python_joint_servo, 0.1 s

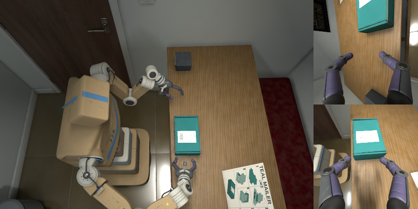R joints 88 43 -85 79 -56 30 141, 497 -170 163, 11 74 -67, 99 -13 2, 73, tips 0 -45 146, 0 44 147. L joints 24 -8 2 130 28 -114 -31, 464 229 175, 64 -30 -71, -74 1 -67, 65, tips 0 41 146, 0 -40 147. Torso joints 455. Base. Camera 374 -397 1501, -2 39 -92, 100 0 -3
right.servo_j([1.534, 0.758, -1.478, 1.373, -0.971, 0.521, 2.463])
right.gripper.move(0.073)
right.move_thumb(0.000, -0.045, 0.146)
right.move_index(0.000, 0.044, 0.147)
left.servo_j([0.424, -0.133, 0.030, 2.270, 0.492, -1.985, -0.541])
left.gripper.move(0.065)
left.move_thumb(0.000, 0.041, 0.146)
left.move_index(0.000, -0.040, 0.147)
torso.move(0.455)
base.move(0.000, 0.000, 0.000)

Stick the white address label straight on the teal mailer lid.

right.servo_j([1.534, 0.853, -1.461, 1.390, -0.996, 0.590, 2.419])
right.gripper.move(0.080)
right.move_thumb(0.000, -0.048, 0.146)
right.move_index(0.000, 0.047, 0.147)
left.servo_j([0.424, -0.132, 0.029, 2.268, 0.491, -1.984, -0.539])
left.move_thumb(0.000, 0.042, 0.146)
left.move_index(0.000, -0.041, 0.147)
